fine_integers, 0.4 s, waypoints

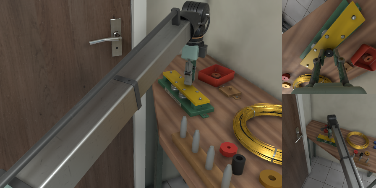R 835 577 68, 0 0 -100, 72 70 0, 26. Base. Camera 355 -196 519, 31 81 -50, 93 -36 0
83543,57741,6764,12246,28873,-2,2610,0,0,0

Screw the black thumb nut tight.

83277,57776,6756,25214,18743,51,0,-2,2,2
